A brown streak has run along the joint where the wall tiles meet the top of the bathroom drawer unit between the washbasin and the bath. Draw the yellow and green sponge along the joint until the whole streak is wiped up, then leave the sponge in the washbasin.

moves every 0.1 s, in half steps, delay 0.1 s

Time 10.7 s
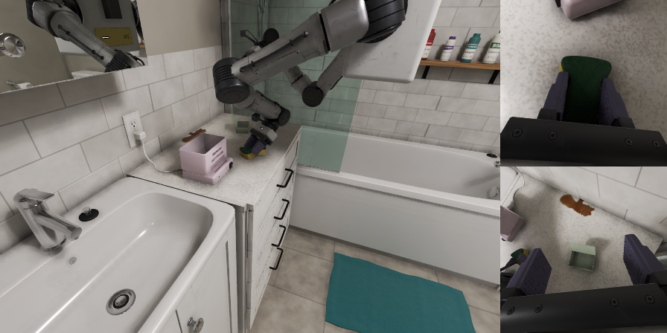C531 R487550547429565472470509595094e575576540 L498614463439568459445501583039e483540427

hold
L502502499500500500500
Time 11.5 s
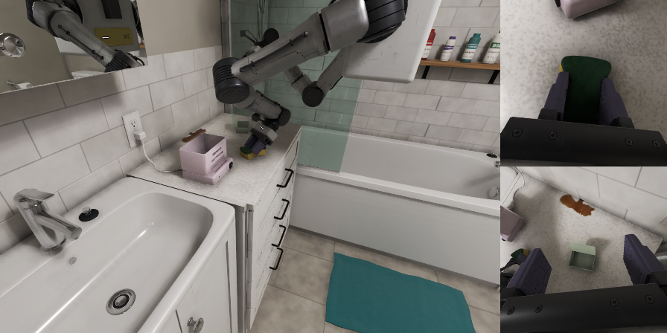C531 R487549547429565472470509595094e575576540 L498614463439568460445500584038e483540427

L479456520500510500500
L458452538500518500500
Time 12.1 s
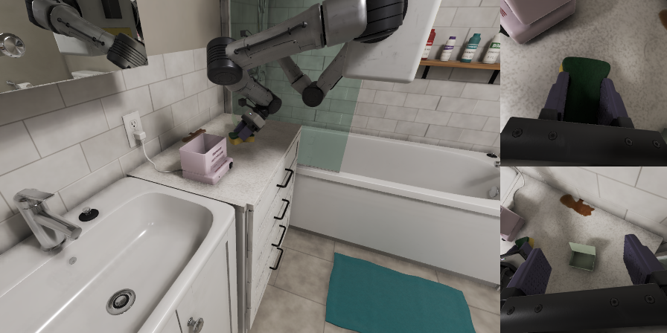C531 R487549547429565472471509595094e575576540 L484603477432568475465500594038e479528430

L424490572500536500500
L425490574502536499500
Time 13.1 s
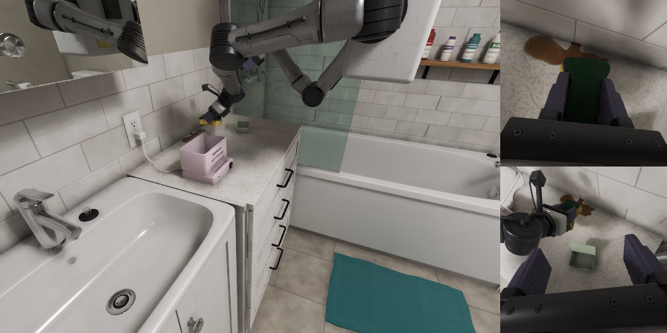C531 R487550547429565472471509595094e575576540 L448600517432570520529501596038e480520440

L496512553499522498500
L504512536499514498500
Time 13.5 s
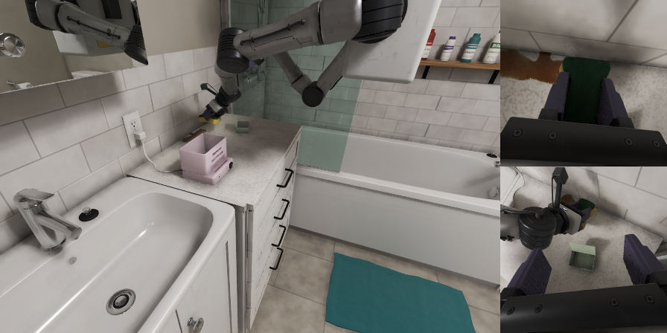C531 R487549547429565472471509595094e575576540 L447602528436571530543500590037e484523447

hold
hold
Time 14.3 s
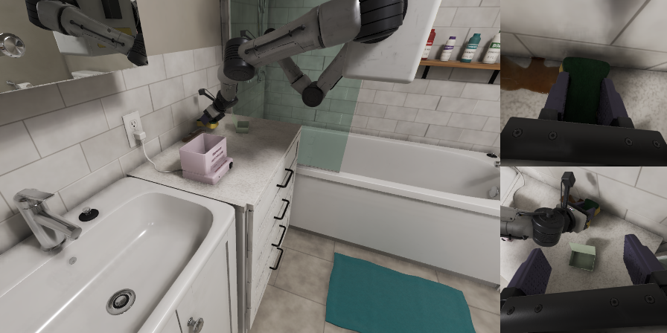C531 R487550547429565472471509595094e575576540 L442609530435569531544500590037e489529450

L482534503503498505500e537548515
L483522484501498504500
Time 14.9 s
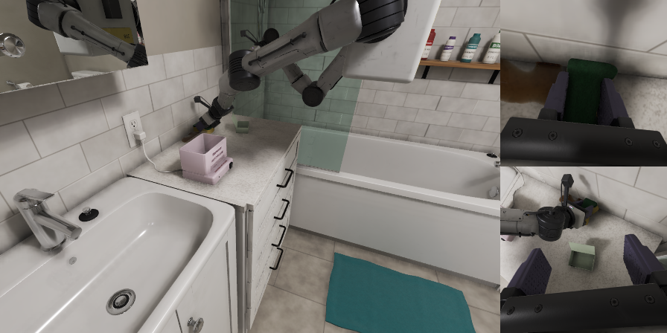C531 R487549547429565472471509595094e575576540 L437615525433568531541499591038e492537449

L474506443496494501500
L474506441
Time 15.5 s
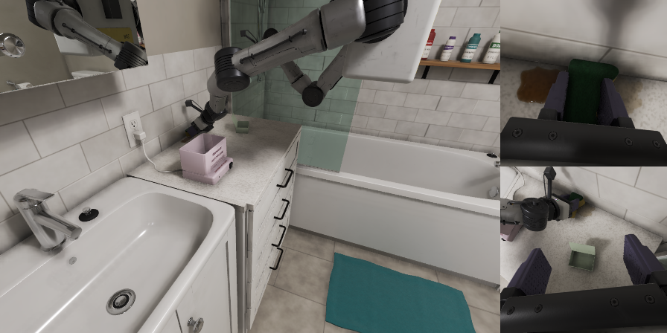C531 R487549547429565472470509595094e575576540 L430615509433568529539499592038e483534436

L474506441
L474506441
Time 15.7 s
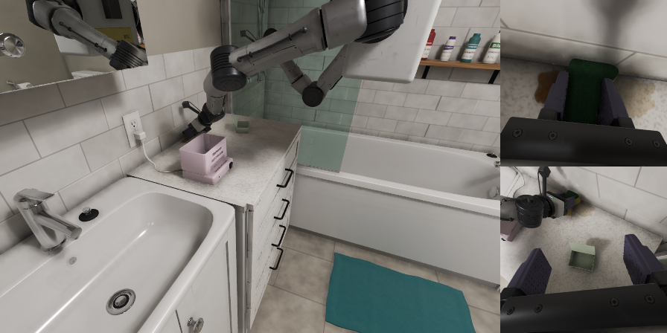C531 R487549547429565472470509595094e575576540 L428615504433568529539499592038e481533431

L476506440
L476506440
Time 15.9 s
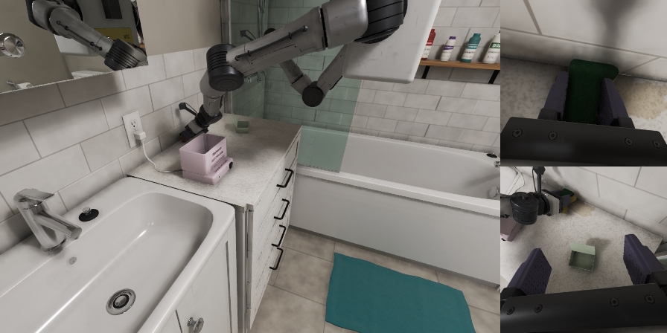C531 R487549547429565472470509595094e575576540 L426615499433568529539499592038e479532427

L476504442
L483490445
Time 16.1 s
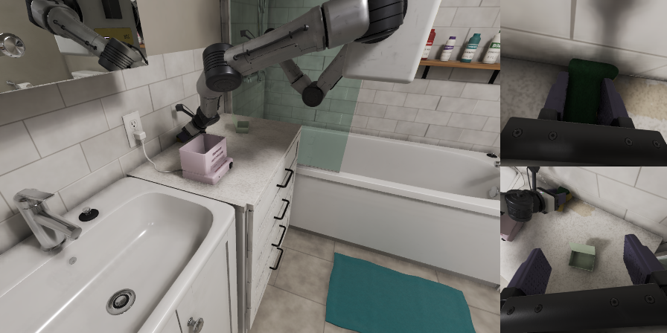C531 R487549547429565472470509595094e575576540 L424615494433568529539499592038e478531423

L494472446
L502450448500496500500
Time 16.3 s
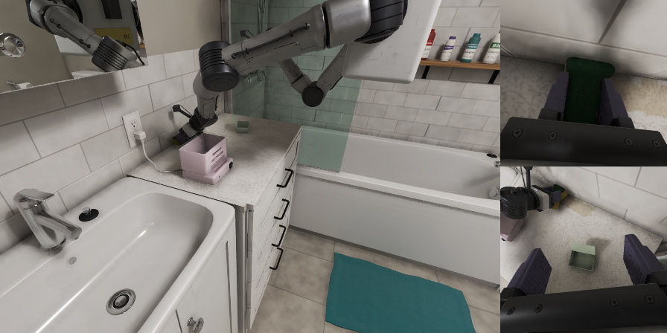C531 R487550547429565472470509595094e575576540 L423613488432568528538500592038e476530418

L511434449500494500500
L506434445500494500500
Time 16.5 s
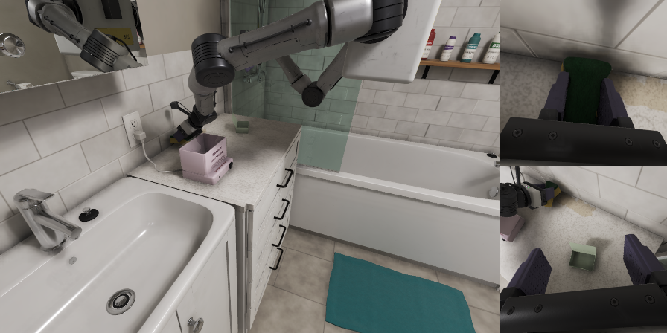C531 R487549547429565472470509595094e575576540 L423607482432568527537500593038e473525411

L498442440500492500500e486446442
L494456448500492500500e491456453
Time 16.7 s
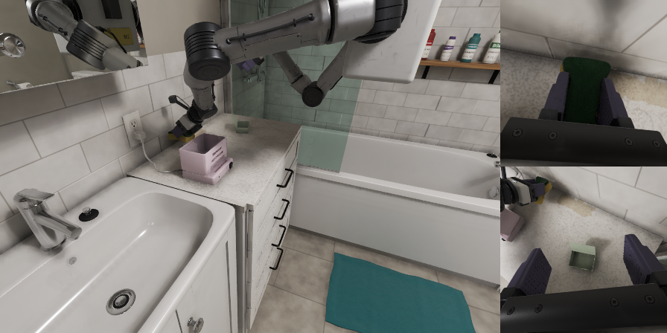C531 R487549547429565472470509595094e575576540 L424600476431568525534500594037e471520404

L497470466499494498500e496474468
L499486482
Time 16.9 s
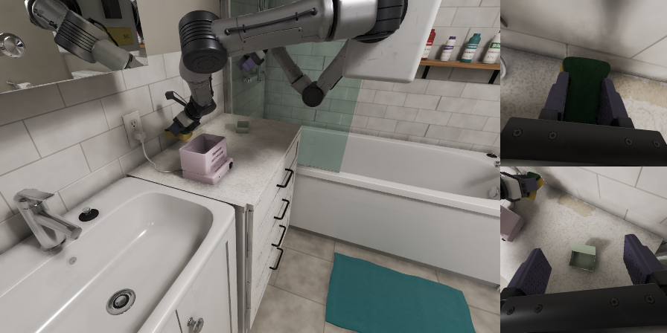C531 R487550547429565472470509595094e575576540 L423596471431568523532500595037e470515399

hold
hold
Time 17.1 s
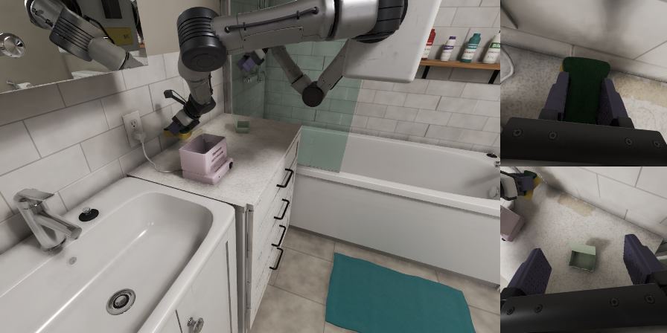C531 R487549547429565472470509595094e575576540 L423595470431569523531500595037e470513396

hold
L500490485501498502500
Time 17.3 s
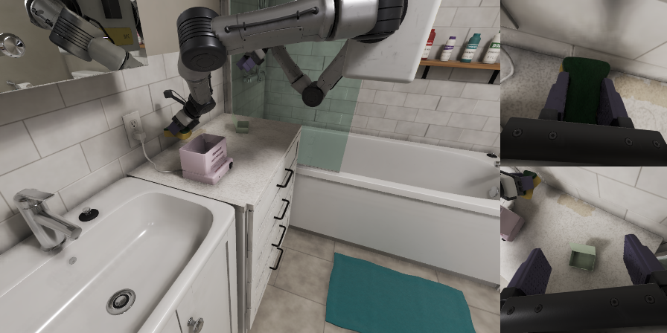C531 R487549547429565472470509595094e575576540 L423595470431569523531500595037e470513396

L501478465501496504500
L501466442502494508500
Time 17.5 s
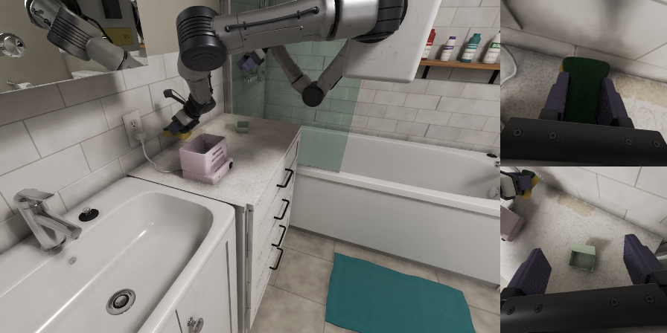C531 R487549547429565472470509595094e575576540 L423593468430568522530500595037e470513395

L501458425502490508500
L500456409500488508500
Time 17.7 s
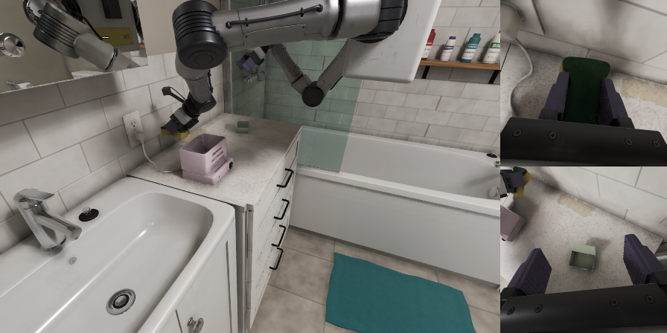C531 R487549547429565472470509595094e575576540 L424589460427566521528500596037e470511389

L498458401501486510500
L498468393502482508500
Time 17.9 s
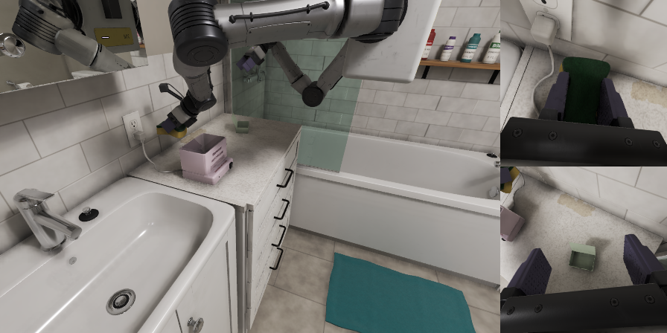C531 R487549547429565472470509595094e575576540 L424584450424563517523501597037e472508380

L496478391502480508500e526482420
L493490390500478506500
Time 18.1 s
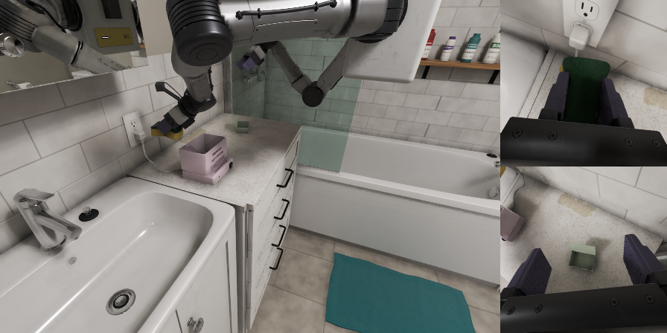C531 R487550547429565472470509595094e575576540 L423581438422561513516500599037e474506370

L492504392499476504500e532508433
L490522393501472502500e533524439
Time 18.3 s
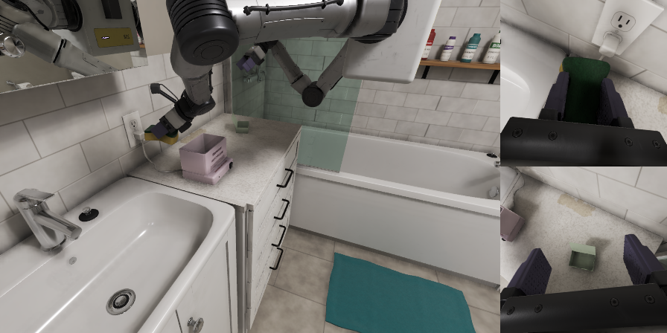C531 R487549547429565472470509595094e575576540 L422580427420559506508500600037e477505362

L488536393501470502500
L488548400500470500500
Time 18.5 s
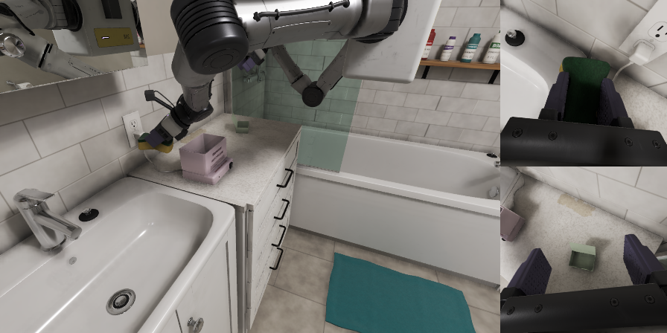C531 R487550547429565472470509595094e575576540 L421584415419559497497500600037e481507356

L487554404499470498500
L489560406499470498500
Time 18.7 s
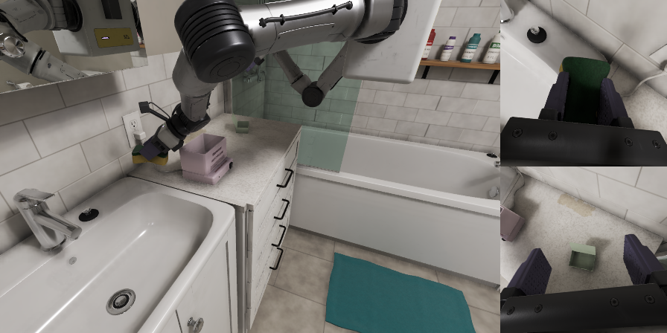C531 R487549547429565472470509595094e575577540 L420589404420559488486500599037e483510352

L492562407499472498500
L495564410501476498500
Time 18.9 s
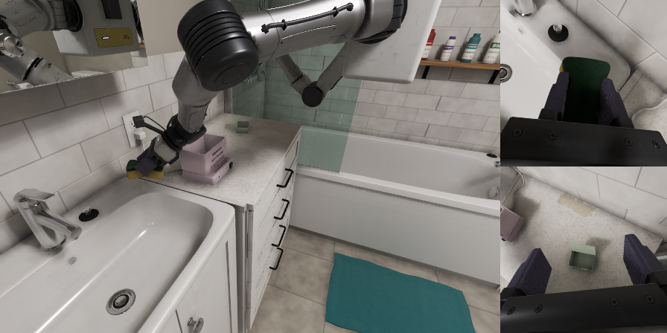C531 R487549547429565472470509595094e575576540 L418596394422559479475500597037e484513351

L495566412502480499500
L498570416500484500500e507528502
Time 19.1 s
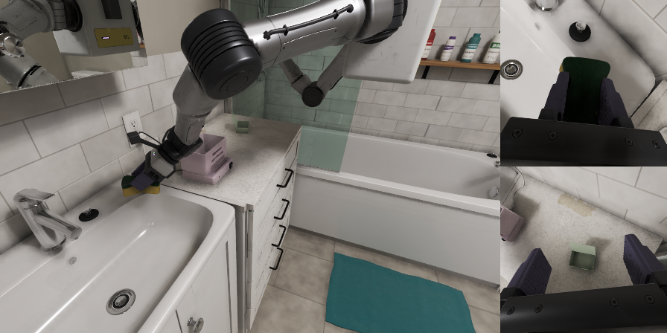C531 R487549547429565472470509595094e575577540 L418603384425560473466500594037e485516350

L501572419499486498500e503530510
L502572421499488498500
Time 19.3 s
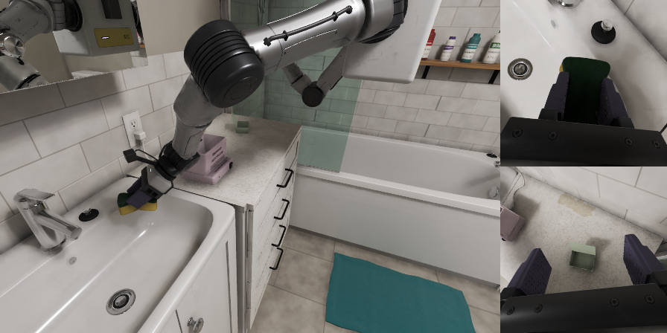C531 R487549547429565472470509595094e575576540 L417611375426560469461500592037e486519350

L503574420500490500500
L506574422502490499500
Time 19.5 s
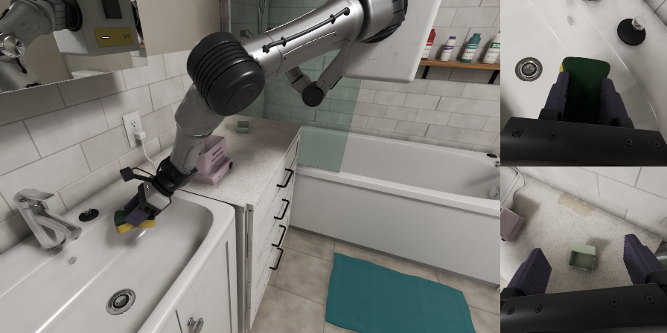C531 R487549547429565472470509595094e575576540 L417619366428560466457500590037e487523351

L506574424501492498500
L504574429499494498500
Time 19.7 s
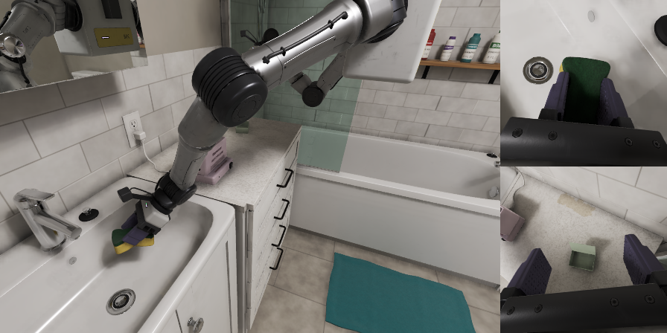C531 R487550547429565472470509595094e575576540 L418627357430561463454500589037e488528353

L503572435500494500500
L505566457502494499500
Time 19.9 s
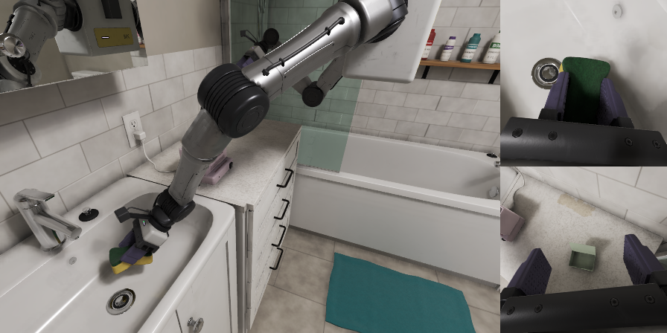C531 R487550547429565472471509595094e575576540 L418635349431561462452500588037e489534355

L504558478
L500546494
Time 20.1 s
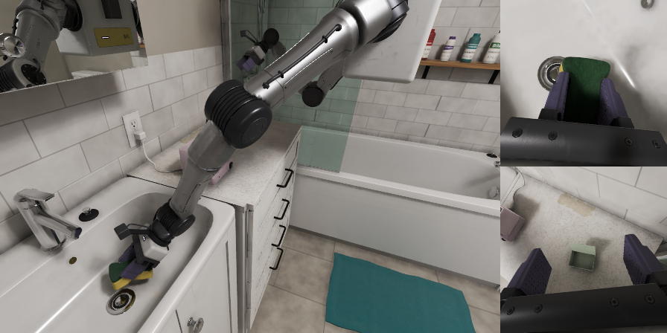C531 R487550547429565472471509595094e575576540 L419642345432561461450499587037e491542359

L500534500
L499516502
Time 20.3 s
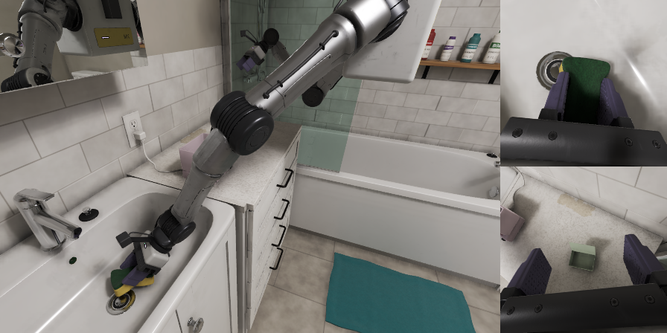C531 R487549547429565472471509595094e575576540 L419647344432561461450499587037e493548363

hold
hold
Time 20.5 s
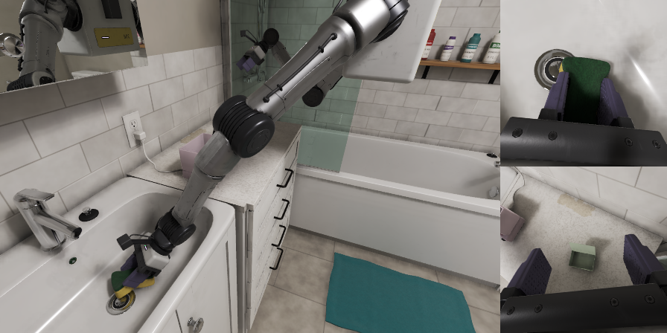C531 R487549547429565472470509595094e575576540 L418648344432561461450500587038e494550365

hold
L500502500500500500536
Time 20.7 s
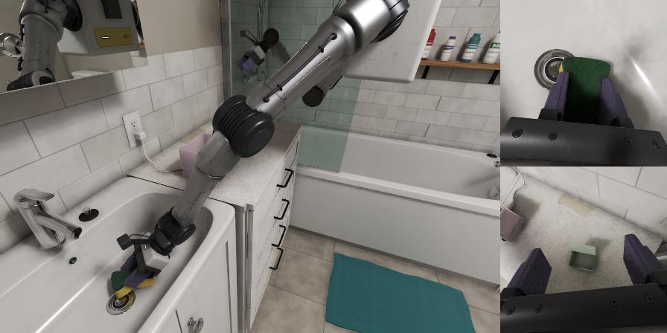C531 R487550547429565472470509595094e575576540 L418648345432561461450500587038e494550365

hold
hold
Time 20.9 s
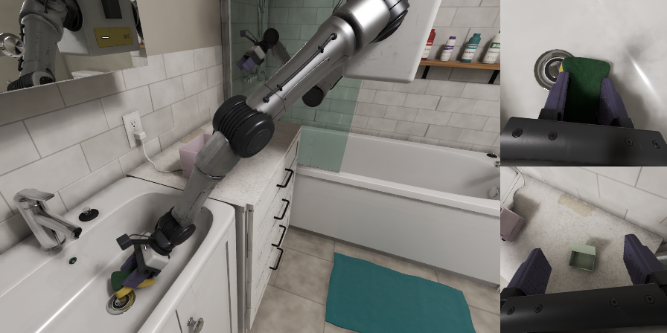C531 R487550547429565472470509595094e575576540 L418648344432561461450500587038e494550365

hold
hold
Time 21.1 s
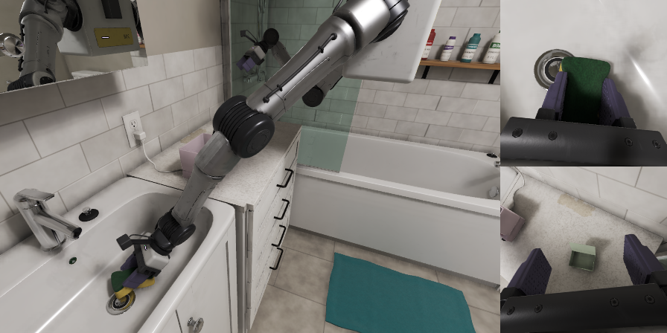C531 R487550547429565472470509595094e575576540 L418648344432562461450500587049e494550365

hold
hold
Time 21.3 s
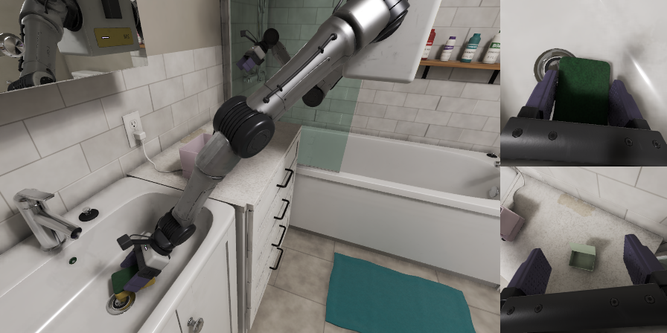C531 R487550547429565472470509595094e575576540 L418648345432562461450500587068e494551365

hold
L500496500
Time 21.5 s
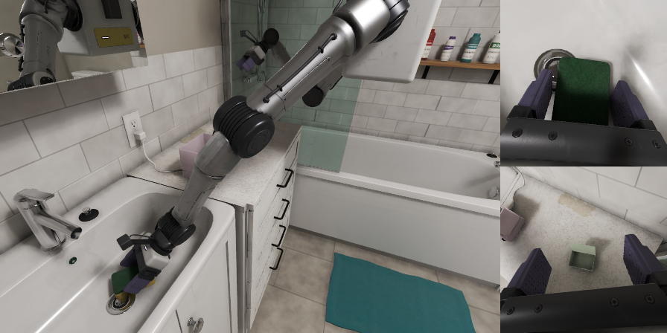C531 R487549547429565472470509595094e575576540 L418648345432562461450500587074e494551365

L502482501
L502460501e482450465
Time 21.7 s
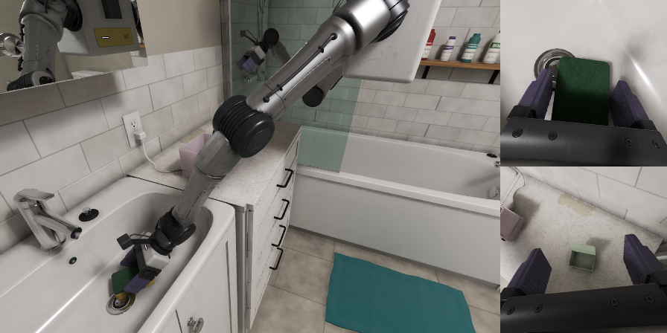C531 R487549547429565472470509595094e575576540 L419647345432562461450500587074e494550365

L507436502498500501500e482424447
L512418505498502501507e490414432
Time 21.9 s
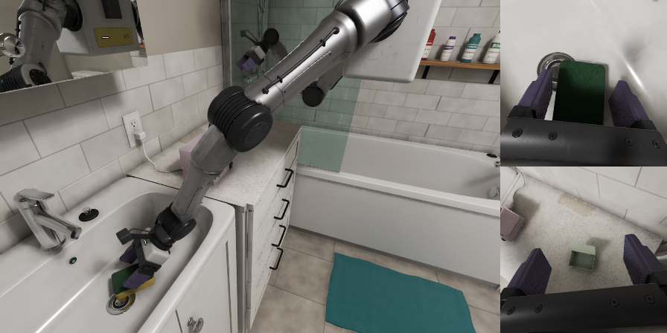C531 R487549547429565472470509595094e575576540 L419642345431561461450500587074e492545361

L517404510498504501500e503408425
L520396511499506502513e513410426
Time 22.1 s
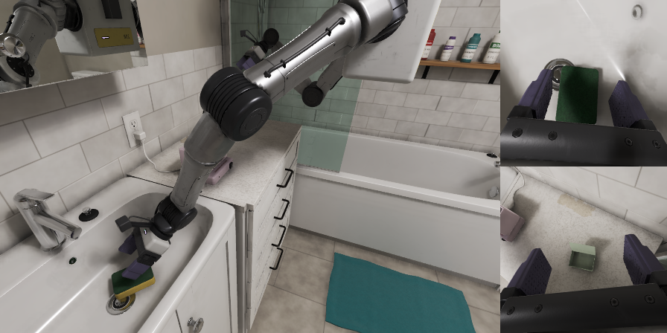C531 R487549547429565472470509595094e575576540 L421632346431561461451500587074e490535354

L523394515499506502500e523418430
L525396516499508502517e532426433
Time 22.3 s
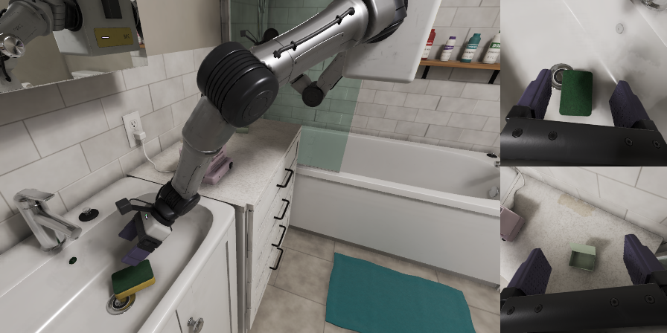C531 R487549547429565472470509595094e575576540 L423621348430560462453500588080e492526346

L525402514499508504500
L522412511499506504500
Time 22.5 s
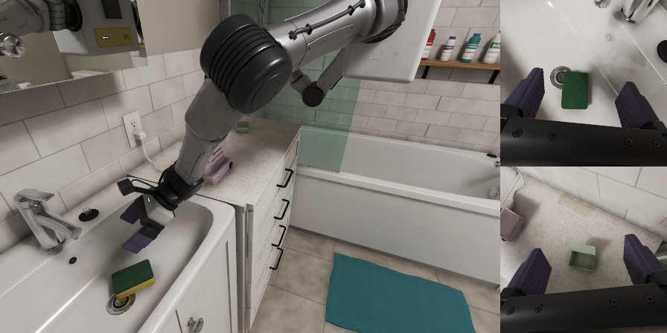C531 R487550547429565472470509595094e575576540 L426610349428559464455500589092e495517338

L515432510499504502500
L508454508
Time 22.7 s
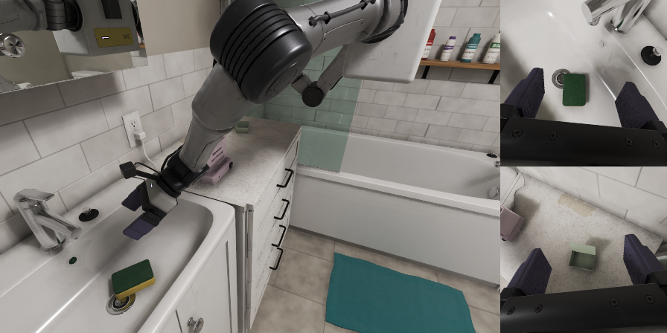C531 R487550547429565472470509595094e575576540 L428601350426558465457500590092e500512332

L505478503498502501500
hold
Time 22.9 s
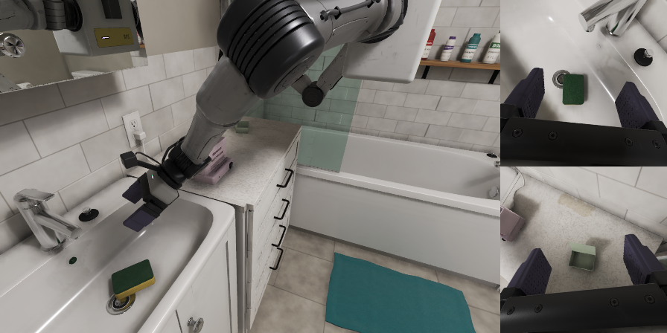C531 R487549547429565472470509595094e575576540 L429596351426558465458500591092e502509330

L500500500
hold
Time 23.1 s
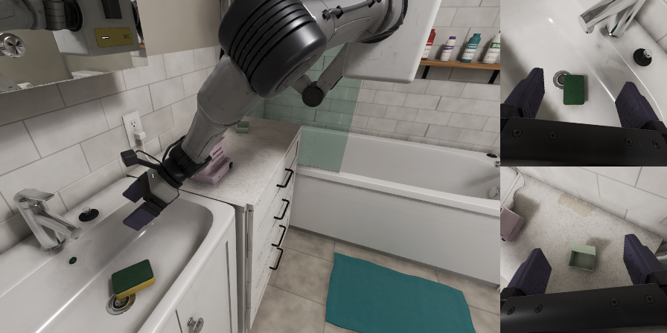C531 R487550547429565472470509595094e575576540 L429596351426557465458501591092e503509329

hold
hold
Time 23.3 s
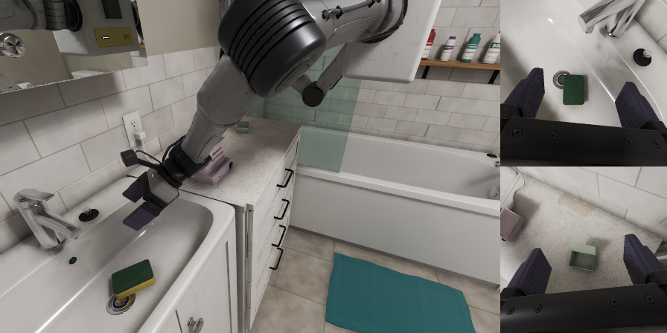C531 R487549547429565472470509595094e575576540 L429596351426557465458501591092e503509329

hold
hold
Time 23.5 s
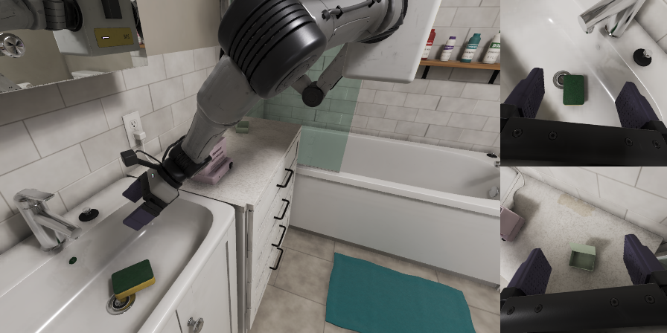C531 R487549547429565472470509595094e575576540 L429596351426557465458501591092e503509329

hold
hold
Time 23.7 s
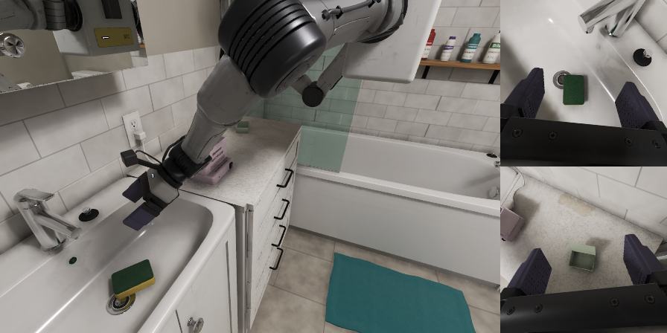C531 R487549547429565472470509595094e575576540 L429596351426557465458501591092e503509329

hold
hold
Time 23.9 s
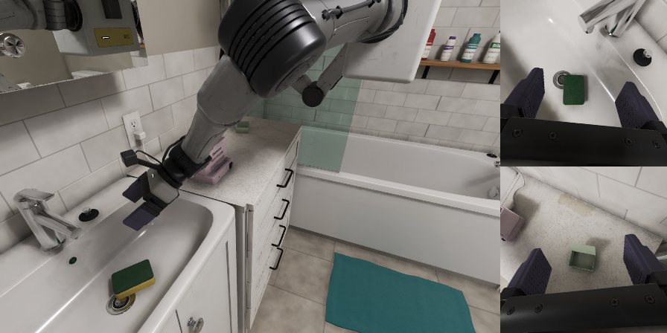C531 R487549547429565472470509595094e575576540 L429596351426557465458501591092e503509329

hold
hold
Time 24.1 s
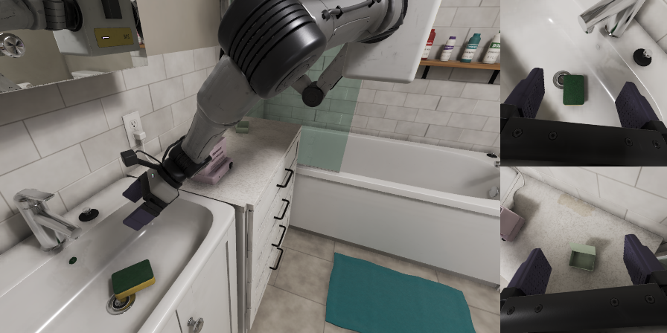C531 R487549547429565472470509595094e575576540 L429596351426557465458501591092e503509329

hold
hold
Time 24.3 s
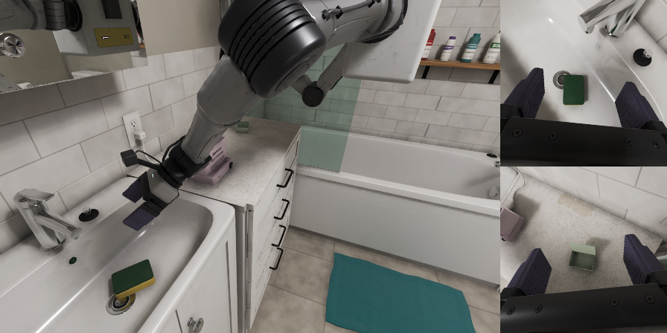C531 R487549547429565472470509595094e575576540 L429596351426557465458501591092e503509329

done
